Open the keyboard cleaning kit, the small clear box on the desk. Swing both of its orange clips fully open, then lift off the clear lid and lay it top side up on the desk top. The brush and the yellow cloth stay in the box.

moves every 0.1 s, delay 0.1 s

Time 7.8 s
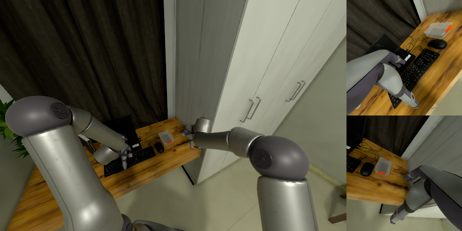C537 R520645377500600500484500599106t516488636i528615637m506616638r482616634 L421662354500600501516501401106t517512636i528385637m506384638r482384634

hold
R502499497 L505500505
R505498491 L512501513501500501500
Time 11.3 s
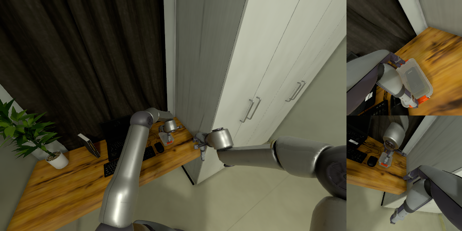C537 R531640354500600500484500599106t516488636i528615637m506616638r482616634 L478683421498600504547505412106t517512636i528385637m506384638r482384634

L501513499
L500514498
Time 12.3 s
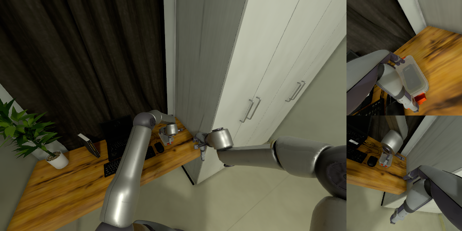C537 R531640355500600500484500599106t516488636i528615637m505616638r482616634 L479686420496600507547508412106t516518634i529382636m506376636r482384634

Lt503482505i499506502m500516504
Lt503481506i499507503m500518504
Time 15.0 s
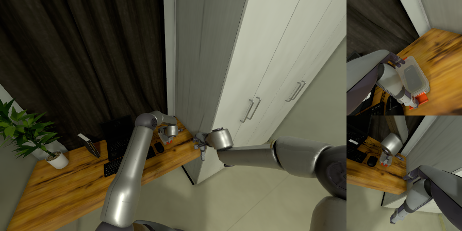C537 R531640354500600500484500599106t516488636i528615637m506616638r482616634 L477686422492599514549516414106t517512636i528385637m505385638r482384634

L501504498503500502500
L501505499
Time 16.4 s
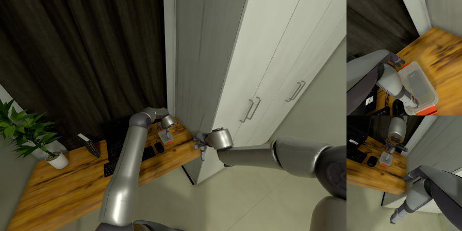C537 R531640354500600500484500599106t516488636i528615637m506616638r482616634 L475680428500600500550500413106t517512636i528385637m505384638r482384634

hold
L499500500500501499500
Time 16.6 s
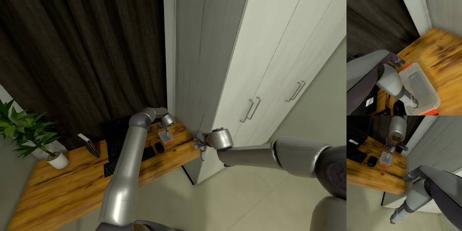C537 R531640354500600500484500599106t516488636i528615637m505616638r482616634 L474679429500600499550499413106t517512636i528385637m505384638r482384634

hold
L500500500500500500500
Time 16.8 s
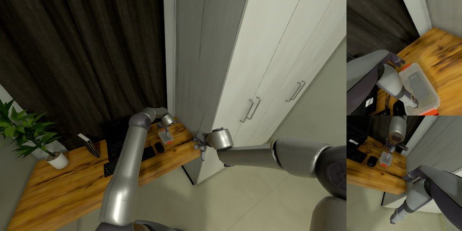C537 R531640354500600500484500599106t516488636i528615637m506616638r482616634 L474679429501600499550499413106t517512636i528385637m506384638r482384634

L501500500
hold
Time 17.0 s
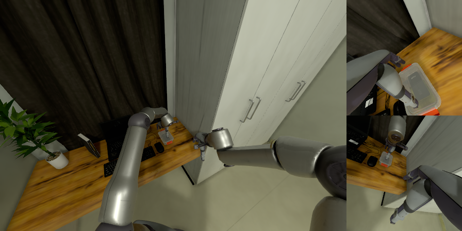C537 R531640354500600500484500599106t516488636i528615637m506616638r482616634 L474679429501600499549499413106t517512636i528385637m505384638r482384634

L500501500
L502506498
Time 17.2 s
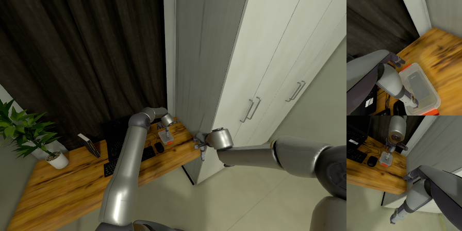C537 R531640354500600500484500599106t516488636i528615637m505616638r482616634 L474679429501600499550499413106t517512636i528385637m505384638r482384634

L504512496
L503514497
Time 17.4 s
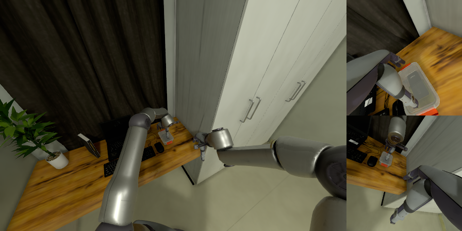C537 R531640354500600500484500599106t516488636i528615637m505616638r482616634 L475682428501600499549499413106t517512636i528385637m505384638r482384634

L501513499
L500512500
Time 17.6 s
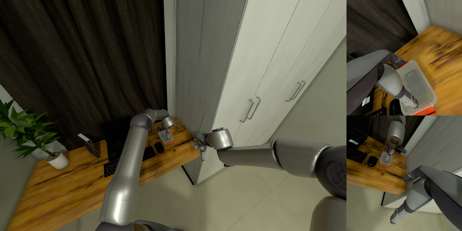C537 R531640354500600500484500599106t516488636i528615637m505616638r482616634 L475684428500600500550500413106t517512636i528385637m506384638r482384634

L500514499
L500515499
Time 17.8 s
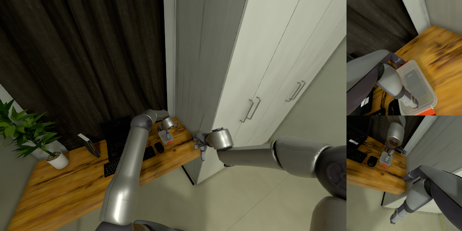C537 R531640354500600500484500599106t516488636i528615637m505616638r482616634 L475685429500600501550501413106t516514635i529383636m505381637r482384634

L500517498i500503501m500504501
L500517498498501500500t501496501i500504501m500505501
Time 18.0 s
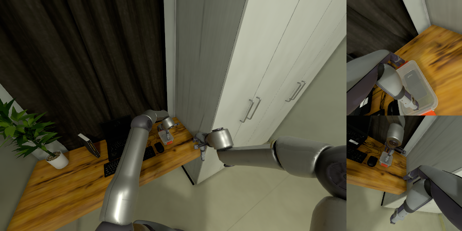C537 R531640354500600500484500599106t516488636i528615637m505616638r482616634 L475685429501600501550500413106t516516634i529382636m505381637r482384634

L499517499t501494502i499505502m500506501
L499516500t501492503i499506503m500507502
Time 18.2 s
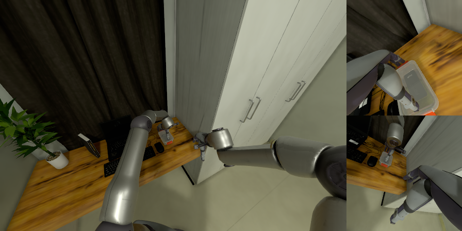C537 R531640354500600500484500599106t516488636i528615637m506616638r482616634 L474686430501600499549499413106t516519633i529381636m505380637r482384634

L499515500t501489504i499507503m500508502
L499514499t501486505m500508502
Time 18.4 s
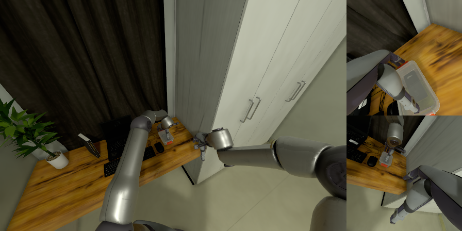C537 R531640354500600500484500599106t516488636i528615637m505616638r482616634 L474686431502600498549498413106t516521632i529383636m506382637r482384634

Lt501484505i499507502
Lt501481506m500508501
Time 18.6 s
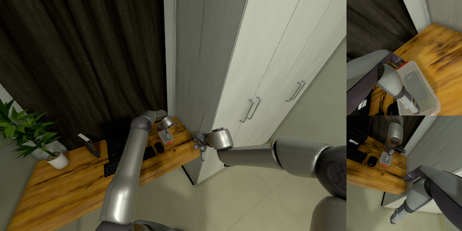C537 R531640354500600500484500599106t516488636i528615637m506616638r482616634 L474686431502600498549497413106t516522632i529383637m505382638r482384634

Lt501480506i499507502
Lt501478507i499508503
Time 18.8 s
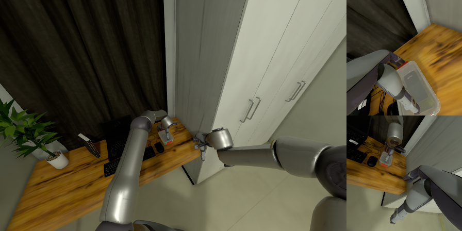C537 R531640354500600500484500599106t516488636i528615637m505616638r482616634 L474686431502600498549497413106t516522632i529383636m506382638r482384634

L499510500499500500500t501476507m500509501
L497507503496500499500t501474507i499509503
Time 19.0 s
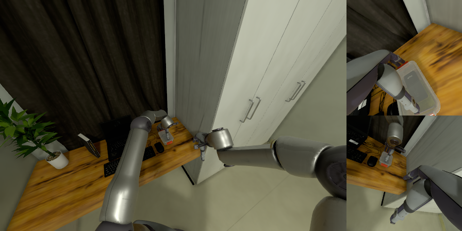C537 R531640354500600500484500599106t516488636i528615637m506616638r482616634 L474686431502600497549497413106t516521633i529383636m505382637r482384634

L496504504495500499500t501475506m500509501
L497502504495500498500t501479505m500507501
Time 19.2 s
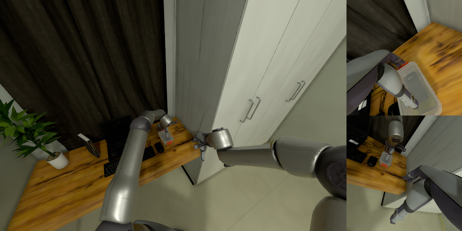C537 R531640354500600500484500599106t516488636i528615637m505616638r482616634 L473686432504600492549491413105t517508637i528387638m506386638r482384634

L498500503t501486503
L499497501t501493501i500503501m500503501
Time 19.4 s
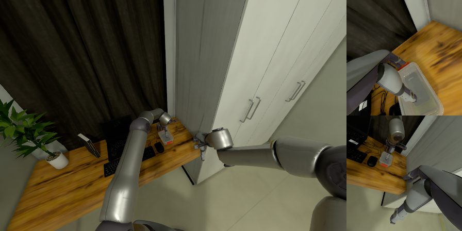C537 R531640354500600500484500599106t516488636i528615637m505616638r482616634 L472685433506599490549488414094t517499639i528389639m506389638r482384634

L502494496504500503500t500498500i500501500
L505492491508500505500t500503499m500499500
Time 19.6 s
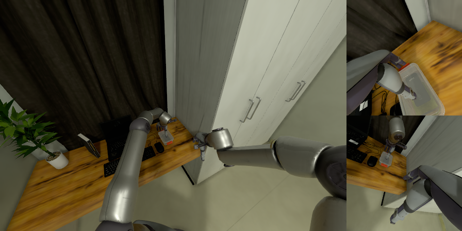C537 R531640354500600500484500599106t516488636i528615637m505616638r482616634 L472685432505599490549489414089t518496640i528391639m505390639r482384634

L506493490507501504500t499510498i500497499m500495499
L504497493t499514497i501495498m500494499
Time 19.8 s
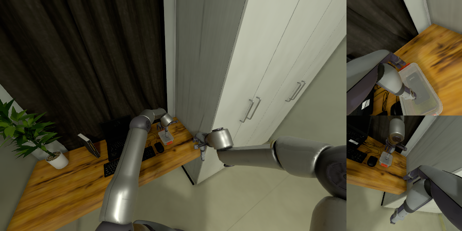C537 R531640354500600500484500599106t516488636i528615637m506616638r482616634 L474683430502600497549496413091t517498639i528390639m505390639r482384634

L502499496501500500500t499512497
Lt500508498
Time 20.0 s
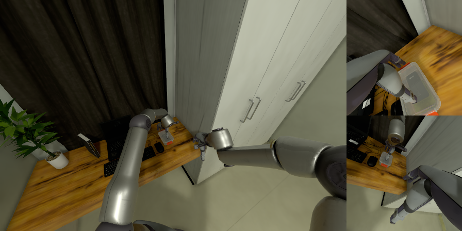C537 R531640354500600500484500599106t516488636i528615637m506616638r482616634 L474683429501600498549498413104t517507637i528387638m506386638r482384634

hold
hold
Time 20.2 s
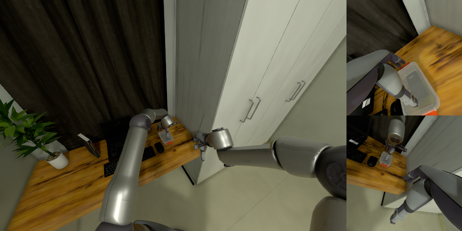C537 R531640354500600500484500599106t516488636i528615637m505616638r482616634 L474683429501600499549498413106t517512636i528386637m505385638r482384634

L502502497499499500500
L502504495498499499500
L501506497496500498500
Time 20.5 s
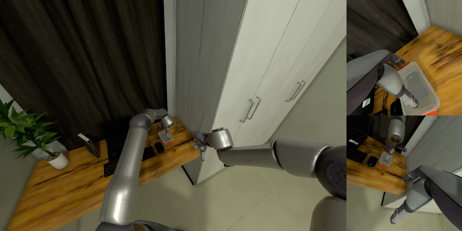C537 R531640354500600500484500599106t516488636i528615637m506616638r482616634 L475683429501600498549498413106t517512636i528385637m505385638r482384634

L499507501495500497500
L499508503494500497500
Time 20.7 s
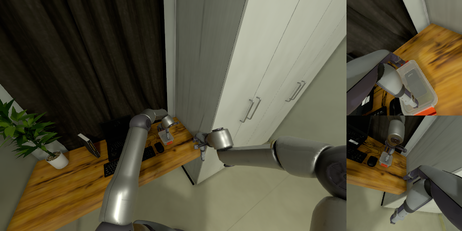C537 R531640354500600500484500599106t516488636i528615637m505616638r482616634 L475684428503600496550495413106t517512636i528385637m505384638r482384634

L497508504493500496500
L497507504494500496500
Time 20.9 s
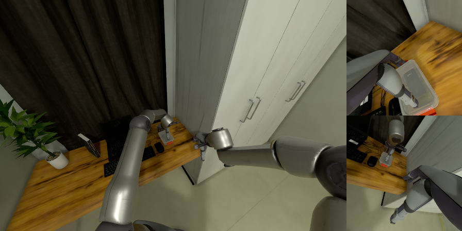C537 R531640354500600500484500599106t516488636i528615637m506616638r482616634 L475685428505600491549490414106t517512636i528385637m505385638r482384634

L498506503496500497500
L499504503497500498500m500498500
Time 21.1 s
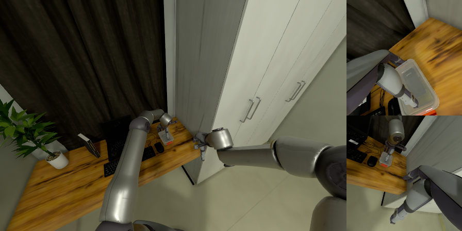C537 R531640354500600500484500599106t516488636i528615637m505616638r482616634 L474687429508599486549484414106t517512636i528385637m506386638r482384634

L499505502
Lm500496499
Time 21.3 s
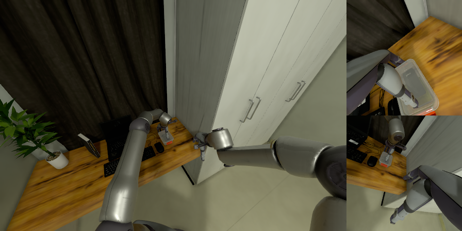C537 R531640354500600500484500599106t516488636i528615637m506616638r482616634 L474687430509598485549482415106t517512636i528385637m506387638r482384634

Lm500495499
Lm500494499
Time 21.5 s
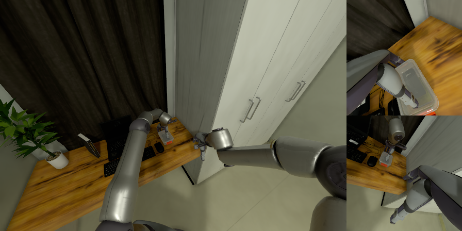C537 R531640354500600500484500599106t516488636i528615637m505616638r482616634 L474687430509598485549482415106t516513636i528386638m506387638r482384634

Lm500494499
Li500499500m500494499
Lm500493499
L500503498
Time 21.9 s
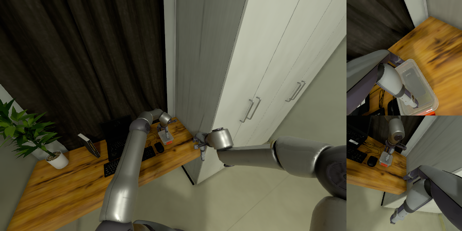C537 R531640354500600500484500599106t516488636i528615637m506616638r482616634 L474687430509598485549483414106t516513636i528385637m505387638r482384634

L500496498501500502500m500493499
L500488498505500504500m500493499
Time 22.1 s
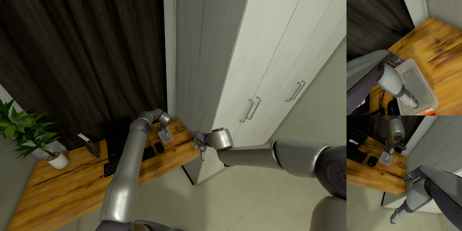C537 R531640354500600500484500599106t516488636i528615637m506616638r482616634 L474687430509598485549482414106t516512636i528384637m506386638r482384634

L501481498509503505500m500495500
L501479498511506505500i500501500m500502501
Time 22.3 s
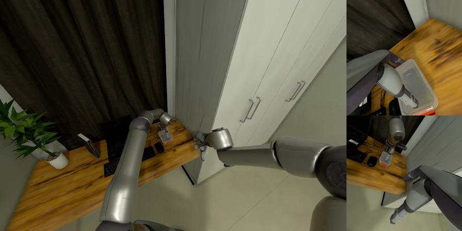C537 R531640354500600500484500599106t516488636i528615637m505616638r482616634 L474684429505599490549489414106t516512636i528384637m505380637r482384634

L502486498510511504500m500505501
L502495498508514503500
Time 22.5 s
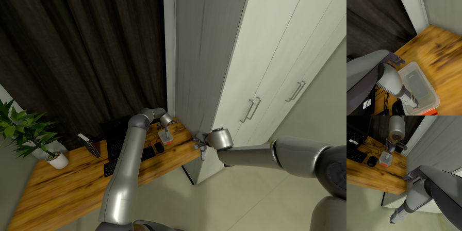C537 R531640354500600500484500599106t516488636i528615637m506616638r482616634 L474680429501600499544498410106t517512636i528385637m506380637r482384634

L501499497506516502500
L501499496506517501500
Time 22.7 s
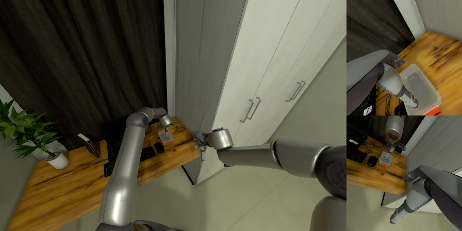C537 R531640354500600500484500599106t516488636i528615637m506616638r482616634 L474679429499600503536503407106t517512636i528385637m505383638r482384634

L500499497506517500500
L501500497505516499500
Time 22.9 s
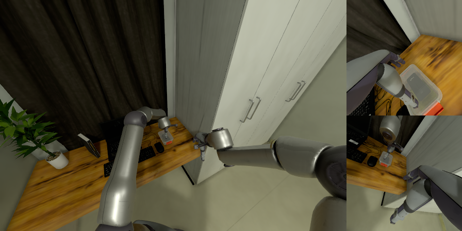C537 R531640354500600500484500599106t516488636i528615637m506616638r482616634 L474679429499600507524508403106t517512636i528385637m506384638r482384634

L500500497505516498500
L501500497504517498500
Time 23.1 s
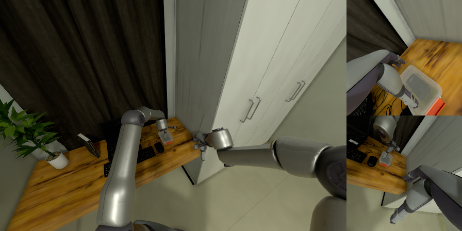C537 R531640354500600500484500599106t516488636i528615637m505616638r482616634 L475679428501599512509512401106t517512636i528385637m505384638r482384634

L501499497503517498500
L500499497503517498500
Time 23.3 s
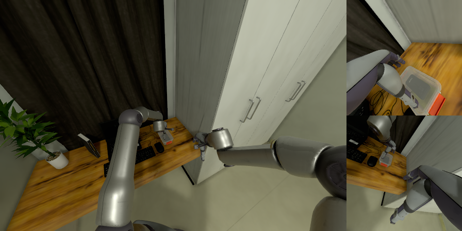C537 R531640354500600500484500599106t516488636i528615637m505616638r482616634 L475679428504599515500515401106t517512636i528385637m506384638r482384634

L500500497503517497500
L500499498503517497500
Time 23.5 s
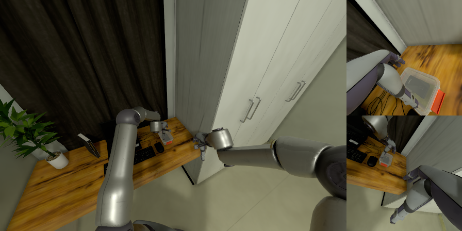C537 R531640354500600500484500599106t516488636i528615637m505616638r482616634 L475679427507598516487517402106t517512636i528385637m505384638r482384634

L500499498502517498500
L501499498501517499500
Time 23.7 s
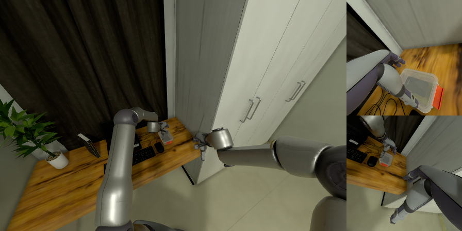C537 R531640354500600500484500599106t516488636i528615637m506616638r482616634 L476679427511598517475519405106t517512636i528385637m505384638r482384634

L500500498500518500500
L500499499499517500500
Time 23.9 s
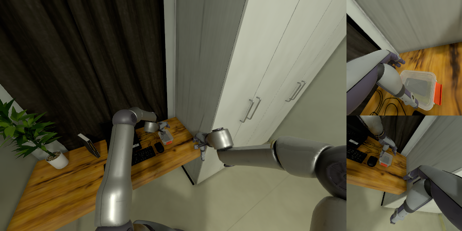C537 R531640354500600500484500599106t516488636i528615637m505616638r482616634 L476678426514598516462520410106t517512636i528385637m505384638r482384634

L501499499499517501500
L502499498499517503500
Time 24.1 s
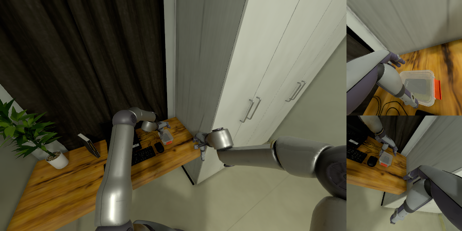C537 R531640354500600500484500599106t516488636i528615637m506616638r482616634 L476678426516598513448520417106t517512636i528385637m505384638r482384634

L501500499498517504500
L502499499498516504500
